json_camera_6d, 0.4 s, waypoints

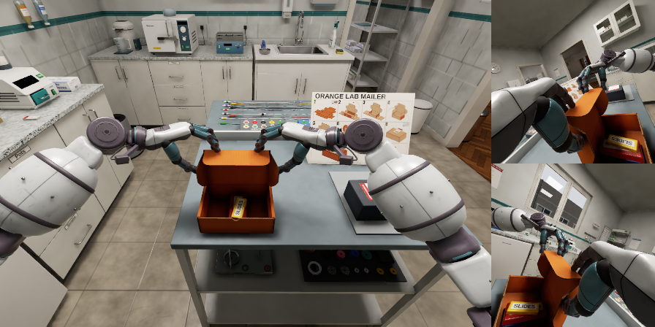R 76 -16 672, -57 57 60, -68 -73 5, 68, tips 19 15 153, 30 104 155, 6 102 154. L -126 -17 673, 58 57 59, -68 73 -4, 67, tips 20 -15 153, 30 -103 155, 5 -102 154. Base. Head 0 38. Camera 1455, 0 -79 -62
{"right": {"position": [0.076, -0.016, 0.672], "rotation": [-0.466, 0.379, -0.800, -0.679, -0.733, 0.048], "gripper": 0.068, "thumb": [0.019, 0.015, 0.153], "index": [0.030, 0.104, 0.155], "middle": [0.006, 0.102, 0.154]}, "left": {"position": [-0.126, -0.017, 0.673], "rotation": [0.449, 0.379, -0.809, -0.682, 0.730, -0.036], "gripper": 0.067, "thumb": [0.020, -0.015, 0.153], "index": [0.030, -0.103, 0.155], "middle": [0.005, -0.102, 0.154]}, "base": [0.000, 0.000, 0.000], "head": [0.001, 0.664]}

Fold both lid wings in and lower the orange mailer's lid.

{"right": {"position": [0.068, 0.008, 0.659], "rotation": [-0.473, 0.311, -0.824, -0.513, -0.858, -0.030], "gripper": 0.066, "thumb": [0.022, 0.016, 0.153], "index": [0.030, 0.103, 0.155], "middle": [0.006, 0.100, 0.154]}, "left": {"position": [-0.118, 0.007, 0.659], "rotation": [0.457, 0.319, -0.831, -0.516, 0.856, 0.045], "gripper": 0.059, "thumb": [0.022, -0.020, 0.153], "index": [0.030, -0.098, 0.155], "middle": [0.005, -0.099, 0.154]}, "base": [0.000, 0.000, 0.000], "head": [0.001, 0.664]}
